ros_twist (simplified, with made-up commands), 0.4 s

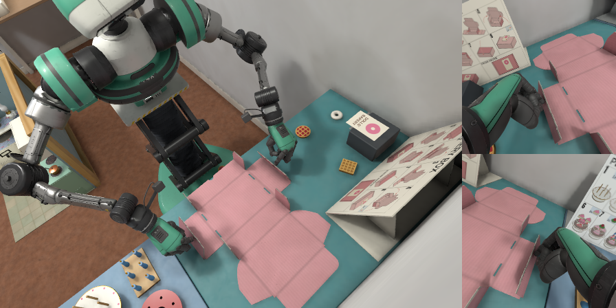R 537 -195 806, -1 32 -95, 100 4 0, 0, tips 21 44 80, 16 54 126, 6 43 74, -10 40 66, -22 39 60. L 521 179 806, 2 -32 -95, -100 -5 -1, 0, tips 21 -44 80, 17 -49 125, 6 -44 74, -10 -40 66, -22 -38 59. Camera 921 -145 1633, -53 23 -82, 60 78 -17

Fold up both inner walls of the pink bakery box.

right_twist: {linear: {x: 0.003, y: -0.072, z: -0.072}, angular: {x: -0.01, y: 0.00, z: 0.00}}
right_gripper: {position: 0.000}
right_thumb: {thumb_x: 0.000, thumb_y: 0.000, thumb_z: 0.000}
right_index: {index_x: 0.001, index_y: -0.011, index_z: -0.004}
right_middle: {middle_x: 0.000, middle_y: 0.000, middle_z: 0.000}
right_ring: {ring_x: 0.000, ring_y: 0.000, ring_z: 0.000}
right_little: {little_x: 0.000, little_y: 0.000, little_z: 0.000}
left_twist: {linear: {x: -0.004, y: 0.073, z: -0.070}, angular: {x: 0.03, y: 0.00, z: 0.00}}
left_gripper: {position: 0.000}
left_thumb: {thumb_x: 0.000, thumb_y: 0.000, thumb_z: 0.000}
left_index: {index_x: 0.001, index_y: 0.005, index_z: -0.002}
left_middle: {middle_x: 0.000, middle_y: 0.000, middle_z: 0.000}
left_ring: {ring_x: 0.000, ring_y: 0.000, ring_z: 0.000}
left_little: {little_x: 0.000, little_y: 0.000, little_z: 0.000}
